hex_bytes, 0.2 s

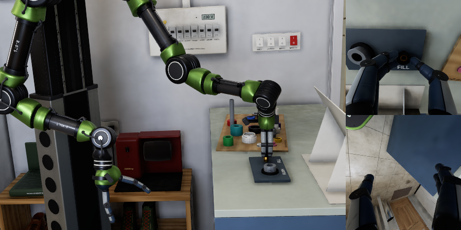R -181 666 1402, 55 83 -4, 78 -50 38, 126, tips 0 -75 146, 12 74 147, -12 74 147. L 305 568 1573, 0 100 0, 15 0 99, 25, tips 0 23 146, 12 -19 147, -12 -18 147. Base. Camera 1500, -1 26 97, 100 5 0

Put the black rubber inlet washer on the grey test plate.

8008008008008008000008008008008008008008008008008067FE826800800800D62800800800800800800800800800800800800
